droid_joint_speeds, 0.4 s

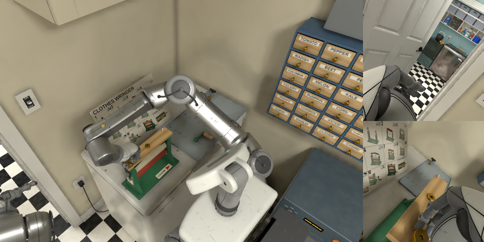R joints 130 19 -105 83 -60 101 -27, 483 63 247, 0 0 -100, 18 -98 0, 18, tips 16 34 133, 26 68 135, 6 67 135, -11 44 67. L joints 31 52 22 129 51 -94 99, 606 422 376, 62 -65 -44, -69 -72 7, 104, tips 9 10 133, 25 -112 135, 6 -113 135, -11 -113 131. Torso joints 678. Base. Camera -74 335 1124, 47 -49 -73, -71 -70 1

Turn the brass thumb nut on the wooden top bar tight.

[-0.20, -0.03, -0.29, -0.47, 1.01, 0.19, 1.45, 0.96, -0.006, -0.038, 0.021, 0.002, 0.023, 0.011, 0.001, 0.019, 0.010, 0.000, 0.003, -0.009, 0.00, 0.00, 0.00, 0.00, 0.00, 0.00, 0.00, 0.00, 0.000, 0.000, 0.000, 0.000, 0.000, 0.000, 0.000, 0.000, 0.000, 0.000, 0.000, 0.000, 0.000, 0.000, 0.000, 0.000]
